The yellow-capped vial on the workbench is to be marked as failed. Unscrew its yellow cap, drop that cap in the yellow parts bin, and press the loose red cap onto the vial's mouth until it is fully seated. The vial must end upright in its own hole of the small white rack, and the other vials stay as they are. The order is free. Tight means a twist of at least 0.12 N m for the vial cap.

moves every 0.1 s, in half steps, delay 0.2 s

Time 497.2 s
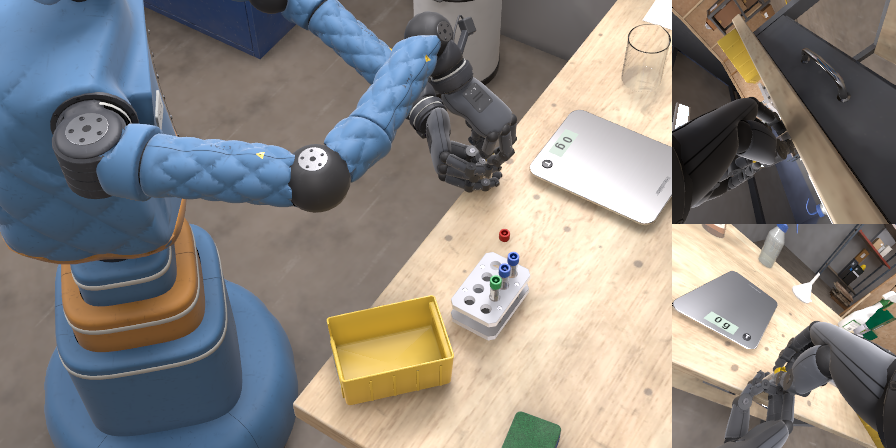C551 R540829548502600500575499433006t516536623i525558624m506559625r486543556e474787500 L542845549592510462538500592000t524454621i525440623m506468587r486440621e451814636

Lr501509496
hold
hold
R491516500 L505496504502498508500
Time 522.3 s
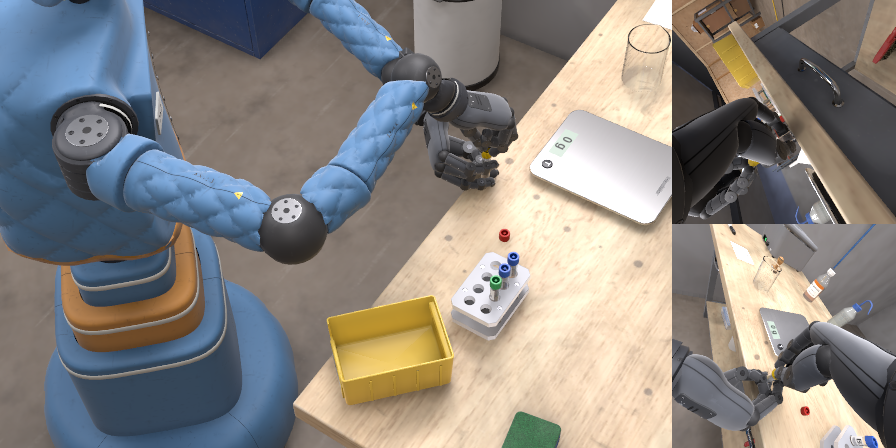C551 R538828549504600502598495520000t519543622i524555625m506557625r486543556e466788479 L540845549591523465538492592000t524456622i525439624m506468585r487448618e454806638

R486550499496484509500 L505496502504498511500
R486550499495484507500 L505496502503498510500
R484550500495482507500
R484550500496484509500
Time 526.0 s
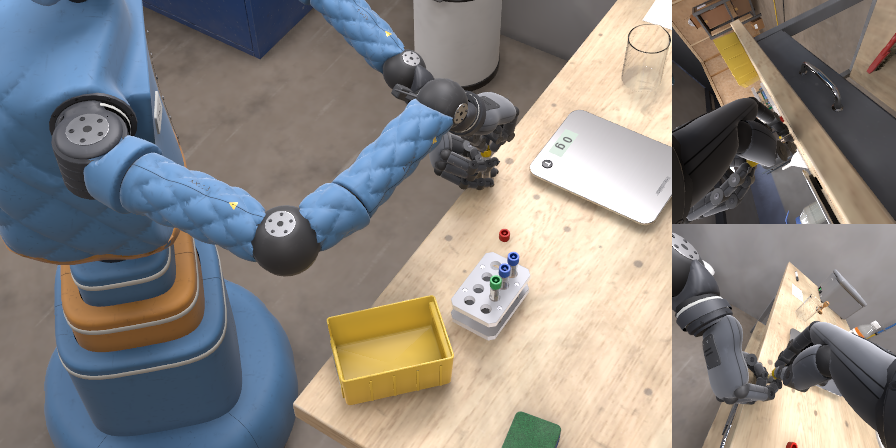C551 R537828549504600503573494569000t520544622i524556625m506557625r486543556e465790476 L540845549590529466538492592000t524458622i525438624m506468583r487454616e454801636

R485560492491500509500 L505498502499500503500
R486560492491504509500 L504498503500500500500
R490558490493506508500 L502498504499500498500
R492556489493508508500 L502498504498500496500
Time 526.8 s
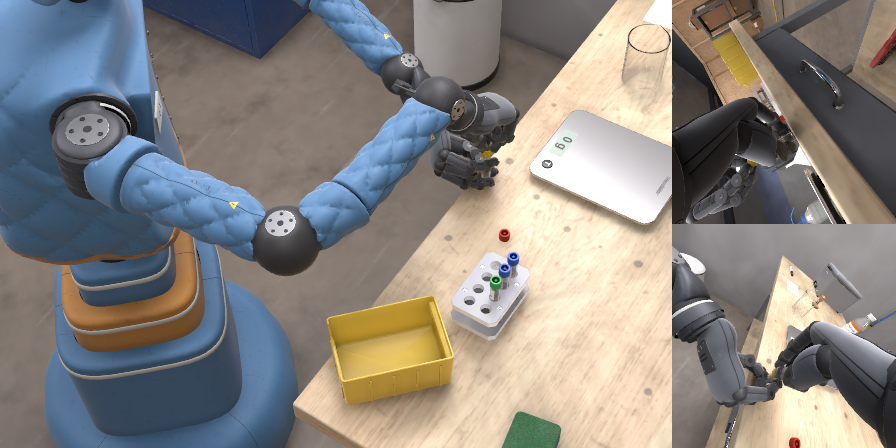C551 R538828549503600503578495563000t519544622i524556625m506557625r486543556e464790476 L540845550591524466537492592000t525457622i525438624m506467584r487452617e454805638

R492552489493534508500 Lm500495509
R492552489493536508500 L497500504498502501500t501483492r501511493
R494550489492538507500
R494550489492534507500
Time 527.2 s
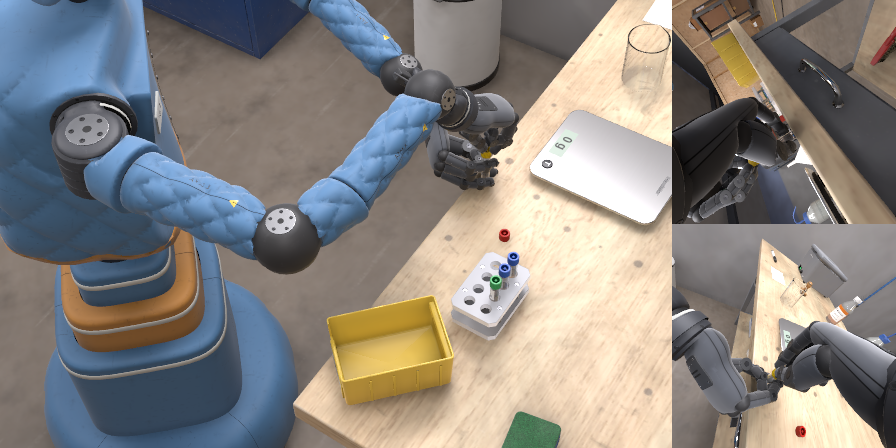C551 R538828549503600503589496546000t518544622i524556625m506557625r486543556e465789476 L540845550591523466537491592000t525457621i525438624m506467584r487450618e453806638

R494550489494522506500
hold
R493550488
hold
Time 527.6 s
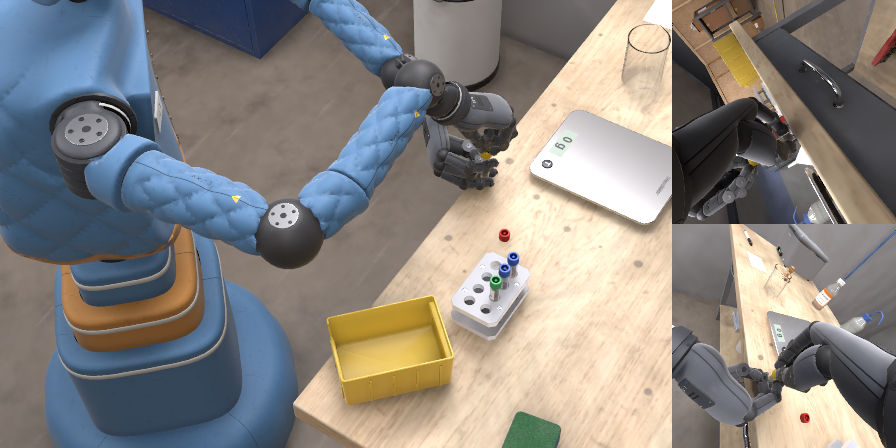C551 R537828549504600503596496528000t516543622i524555625m506558625r486543556e466788478 L540845549591523465538492592000t525456621i525438624m506467584r487450618e453806638

R494550489493504508500
R494550489495518507500
R494548489495530507500
R494548489495536507500e510506518
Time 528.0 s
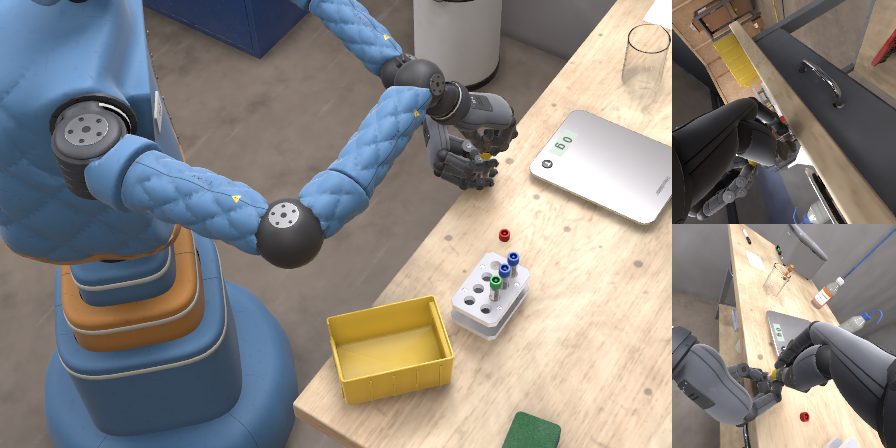C551 R538828549504600503597496523000t516543622i524555625m506558625r486543556e466788478 L540845549591523465538491592000t525456621i525438624m506467584r487450618e453806638

R494546489495538507500
R494546489495538507500
R494546489495538507500
R493546490495538507500
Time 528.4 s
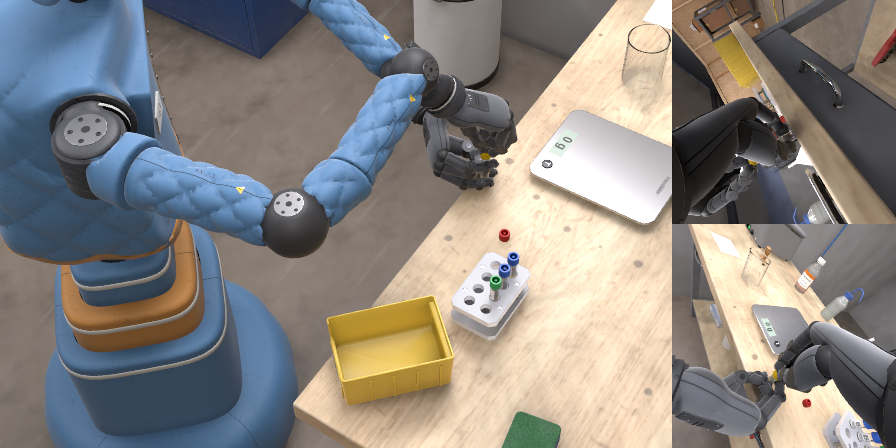C551 R538828549503600502600497501000t513543622i524553624m506558625r486543556e467787481 L540845549591523465538491592000t525456621i525438624m506467585r487449619e453806638

R492544489495538507500
R493544488497538506500
R493544488497538506500
R492544489497538506500
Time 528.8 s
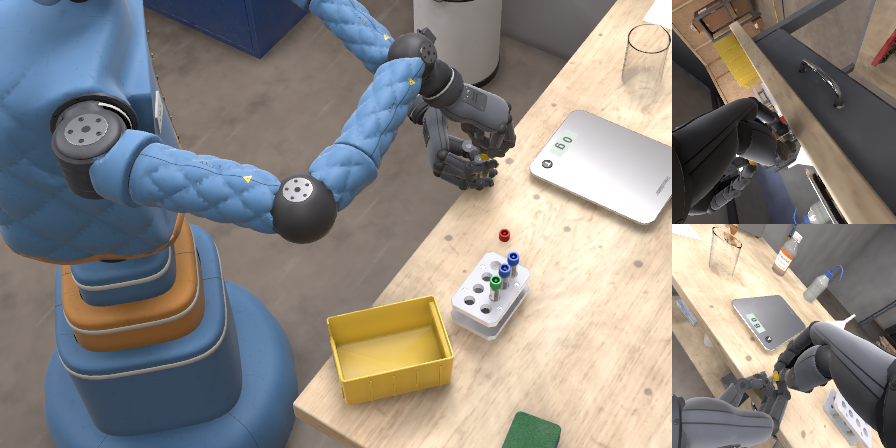C551 R538828549503600501597497475000t511544621i524552624m506559625r486543556e470787487 L540845549591523465538491592000t525456621i525438624m506467585r487449619e453806638

R493542490497538506500e510510531 L501500506
R493542490497538506500 Le497510504
R493542490497536506500
R493542490498536505500
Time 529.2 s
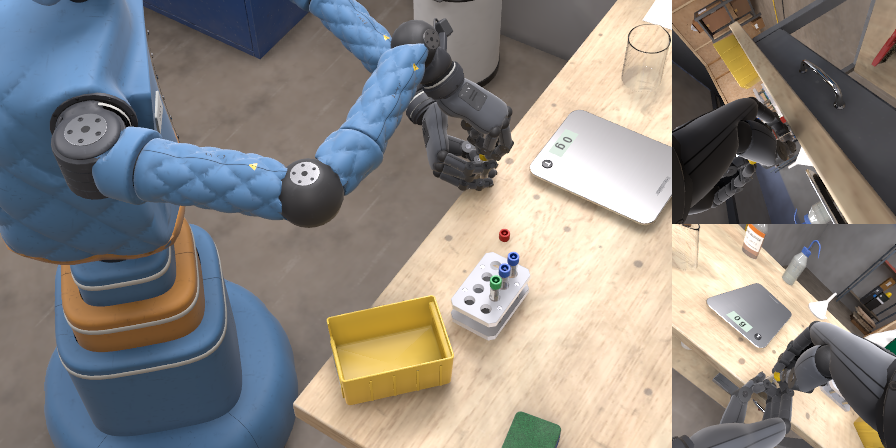C551 R538828549503600501587498451000t509544621i524550623m506559625r486543556e472786493 L540845549591522465538491592000t524456622i525438624m506467585r487449619e453806638

R493542492498536505500
R492540493498522505500
R492540493498508505500
hold
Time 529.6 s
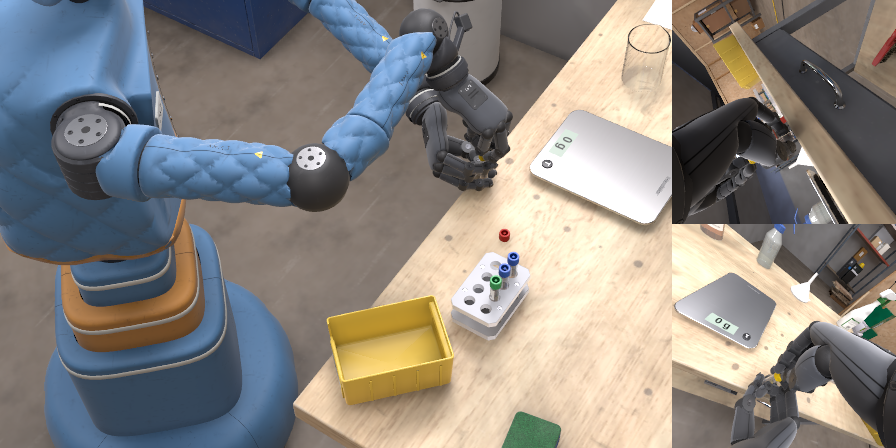C551 R538828549503600501572499431000t508544621i524548622m506558625r486543556e474786500 L540845549591522464538491592000t524457622i525438624m506467585r487449619e453807639

hold
R490540494498488505500
R490542494498474505500
R491542491497468504500
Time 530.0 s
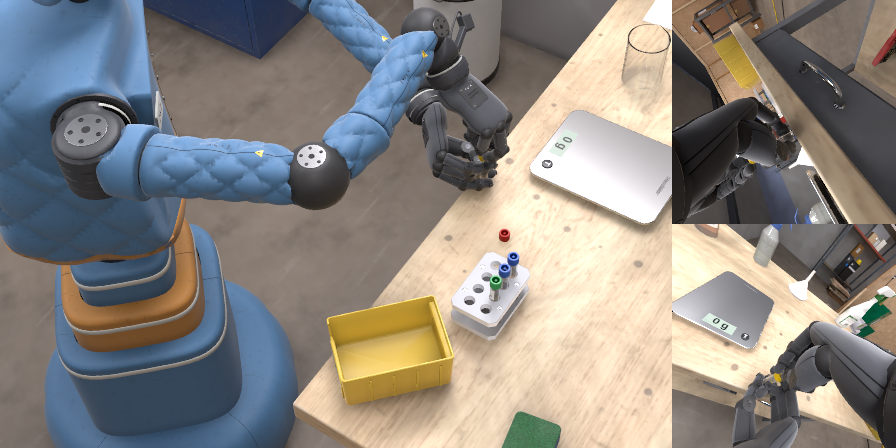C551 R538828549503600501574499433000t508544621i524548622m506558625r486543556e474786500 L539845549591522464538491592000t524457622i525439624m506467585r487449619e453807639

R490542490497468504500
R490542490497468506500e490514465
R490544490497468506500e488512466
R492544489498466505500
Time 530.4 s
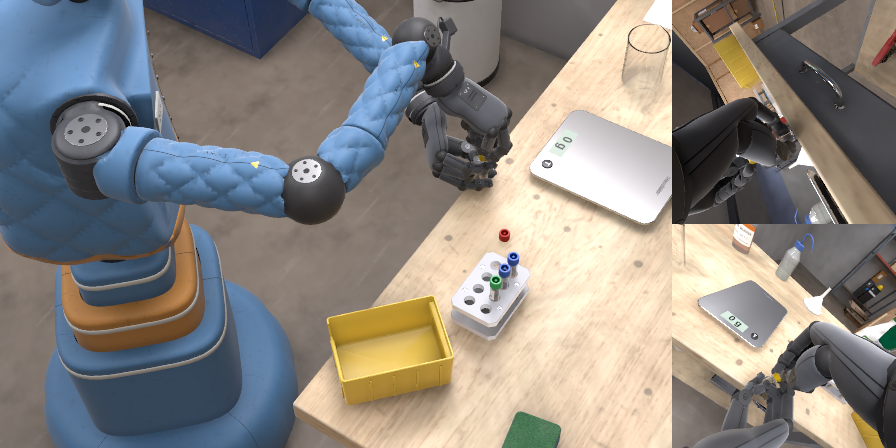C551 R538828549503600501587497450000t509544621i524549623m506558625r486543556e473787495 L539845549591522464538491592000t524457622i525439624m506467585r487448619e453807639

R491544487498466505500
R491546487497468506500
R491546487497468506500
R490546485497466506500
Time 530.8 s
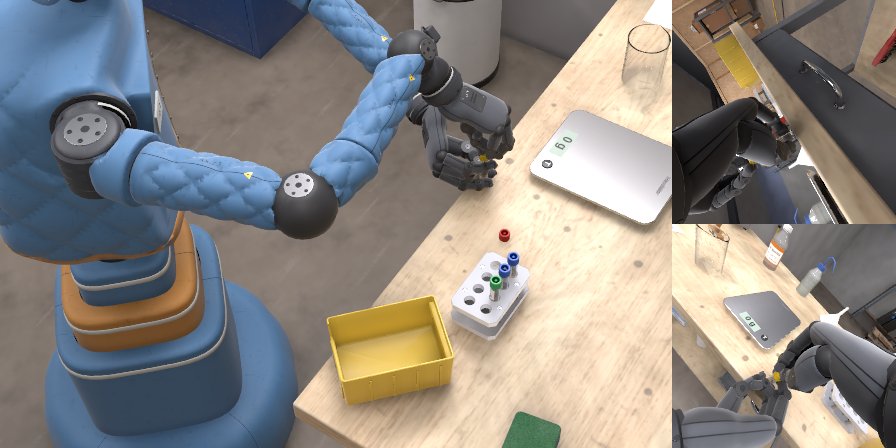C551 R538828549503600501597497476000t511544621i524551623m506558625r486543556e470786487 L539845549591522465538491592000t524457622i525439624m506467585r487448619e453807638

R490548485497466506500
R491548484497468506500
R491550484495468507500
R491550484494466506500
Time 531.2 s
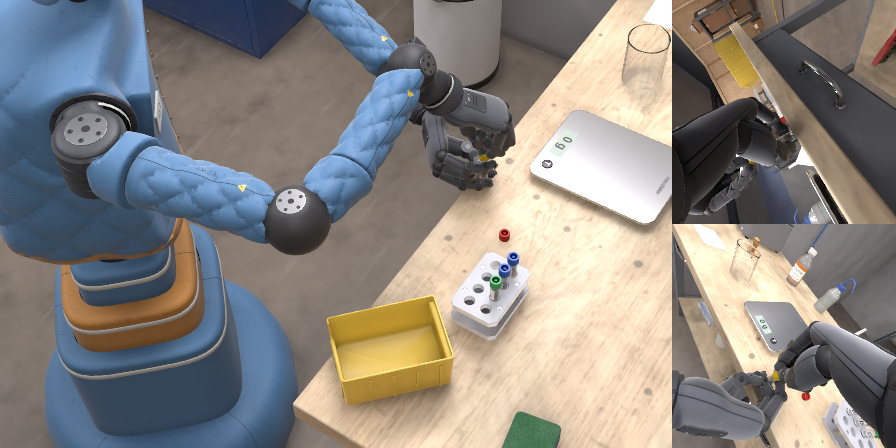C551 R537828548503600502600497501000t513545621i524553624m506558625r486543556e467787481 L539845549591522465538491592000t524457622i525439624m506467585r487448619e453807638

R491552484494468506500e488514477
R491552484495482507500
R491552484495494507500
hold
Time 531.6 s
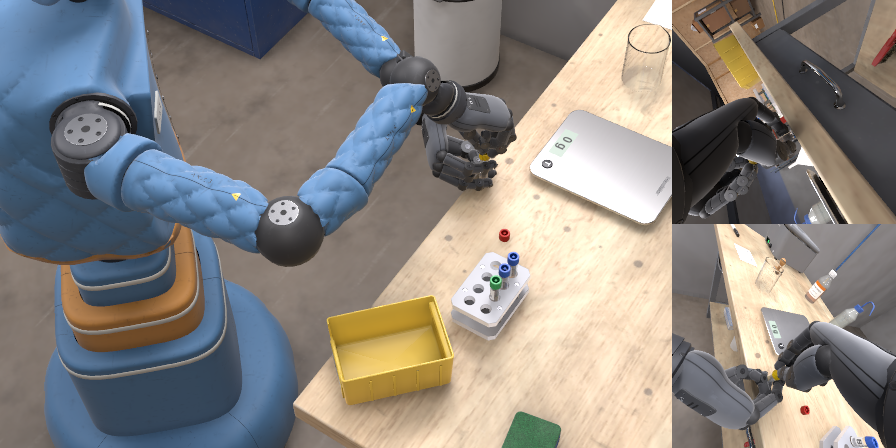C551 R537828548504600502598496521000t514549620i524553624m506556624r486543556e466787478 L539845549591522465538491592000t524457622i525439624m506466585r487449619e453807638

hold
R492540489
R493530492 L504500507
R494520497t506519490 Lm500499506
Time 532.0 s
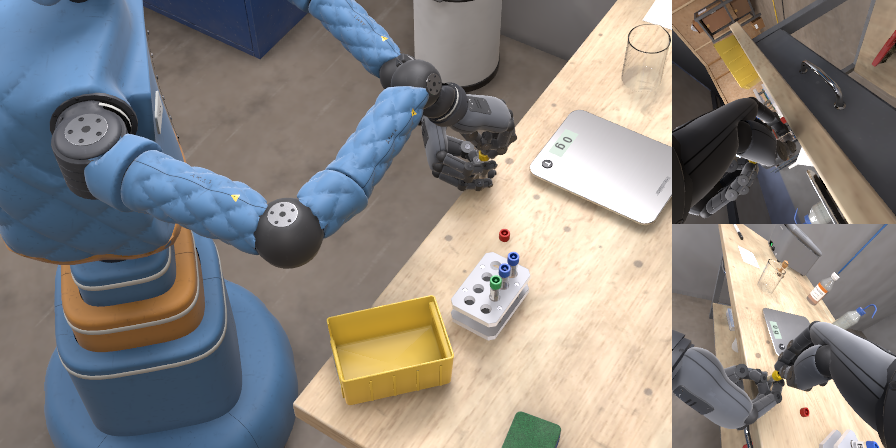C551 R537828548504600502597495522000t514549620i524553624m506556624r486543556e465787477 L539845549591522465538491592000t524457622i525439624m506466585r487449619e453807639

R495512498 L501500506m500498507
R496502497 L500498504m500496508
R496494500 Lm500495510
R496488500 L500498504
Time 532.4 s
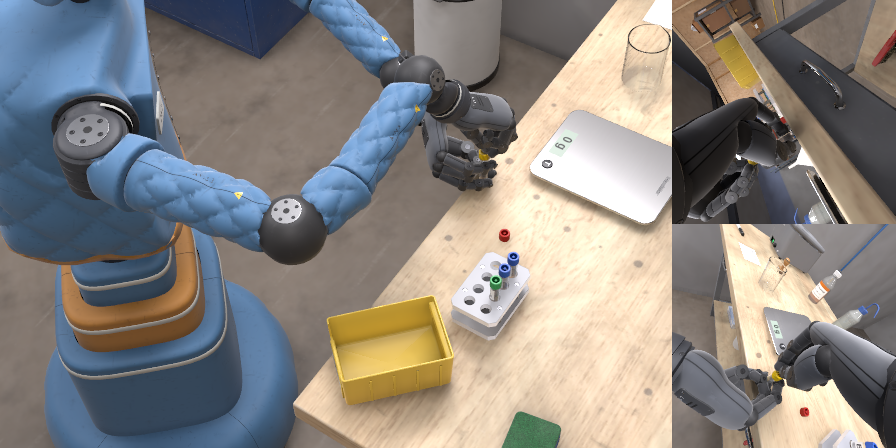C551 R538828548502600501598498522000t514549620i524552624m506556624r486543556e466787479 L539845549591522465538491592000t524457622i525439624m506467584r487450618e453807639

R494484501 Li499513495r501511493
R494486501
hold
Rt506520489i499486493m500486492
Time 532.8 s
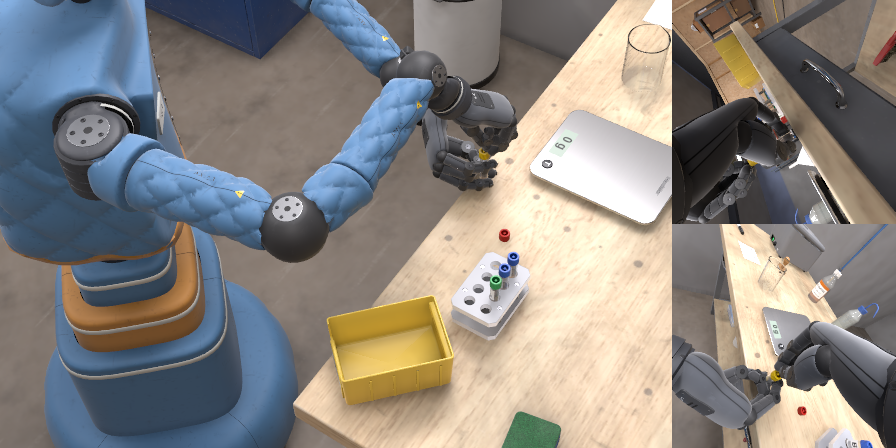C551 R537826548501600500598499522000t514549620i524552624m506555624r486543556e466786479 L540844549591522465537492592000t525456621i525439624m506468584r487450618e453807639

R498498501
hold
Ri499486494
Rt506518491i499488495m500487493r500501499 L496500502
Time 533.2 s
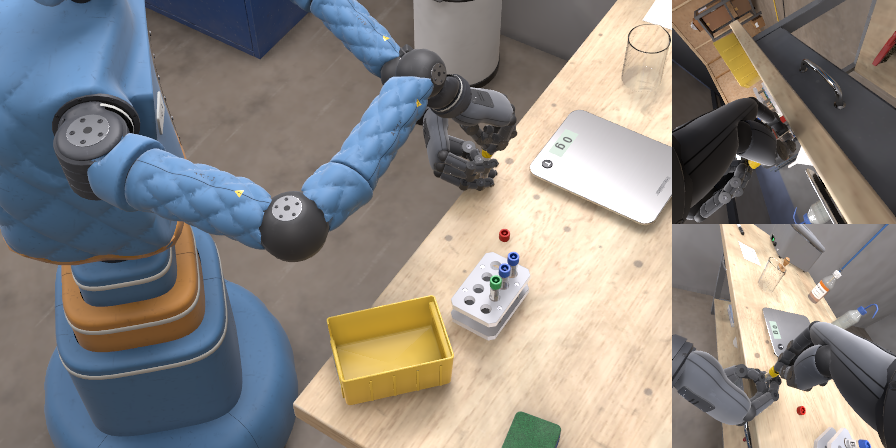C551 R537826548501600500598499522000t514549620i524551623m506555624r486543556e466786479 L540845549591523465538492592000t525455621i525439624m506468584r487451618e453807639

Rt504510495i499492497m500491496r500501498 L496502502
Rt503503498i500496499m500495498r500501498
Rt502495501i500500501m500499500r500501498
Rt501494501i500501500m500501500r500500501
